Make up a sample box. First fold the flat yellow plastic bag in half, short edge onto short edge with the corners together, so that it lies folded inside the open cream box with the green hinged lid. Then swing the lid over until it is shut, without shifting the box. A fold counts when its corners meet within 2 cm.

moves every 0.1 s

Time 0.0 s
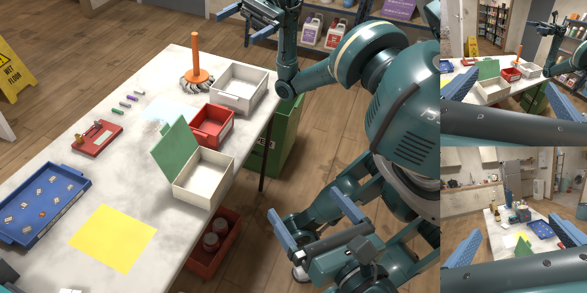C546 R507597444428506431431488571110e560668484 L535617331463507592593500538110e615657270

R500500500500500500486
R498502497501500499500
R494505492501500498475
R487511483502501496500
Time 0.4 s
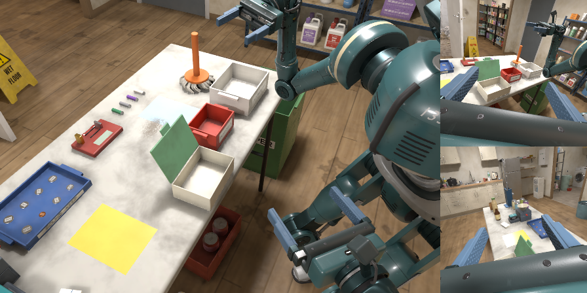C546 R505598442428509431431489571084e560667484 L535617331463507592593500538110e615657270

R480517473504501494479
R475521466505501493500
R473523464506501492481
R473523463506502492500
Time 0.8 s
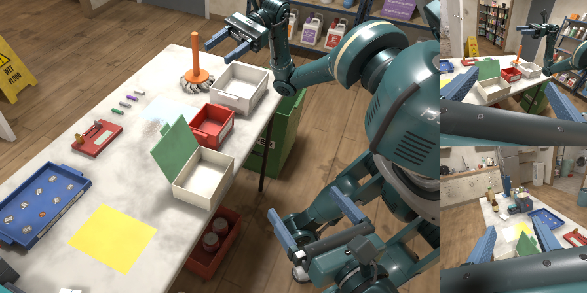C546 R495607428428522434431491572055e558665486 L535617331463507592593500538110e615657270

R473523463506502492481e480486499
R473523462505502492500
R473524462505501492480
R473524462506501492500
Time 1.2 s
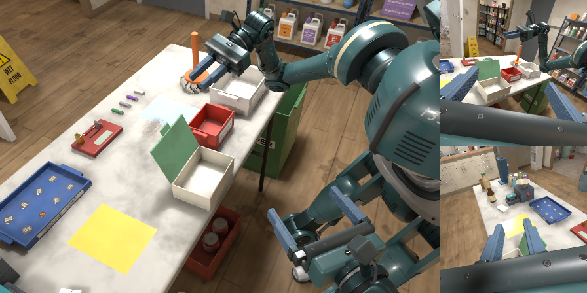C546 R483617413430535438432493573027e548659484 L535617331463507592593500538110e615657270

R473523462506501491492
R473523462506502491500e471495468
R473523462506502492500
R474523462506501491500
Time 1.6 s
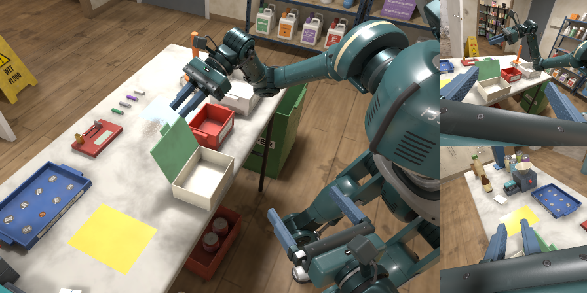C546 R472627397434549443433495574024e537656473 L535617331463507592593500538110e615657270

R474524463506501490500
R475524464508502489500
R477525466509502488500
R478527467509502488500
